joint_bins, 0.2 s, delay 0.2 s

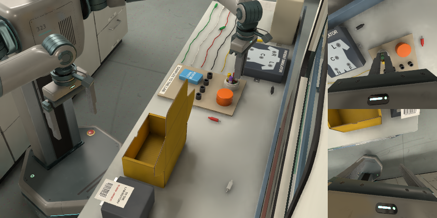R joints 108 48 -87 124 -71 96 -103, 475 -216 158, 0 0 -100, 0 -100 0, 128. L joints 97 48 -90 79 93 -96 36, 687 390 88, 0 0 -100, 8 -100 0, 13. Torso joints 638. Base. Camera 1192 -646 956, -47 55 -69, 76 65 0

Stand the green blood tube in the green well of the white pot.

128 128 128 128 128 128 128 255 128 128 128 128 128 128 128 21 128 128 128 128
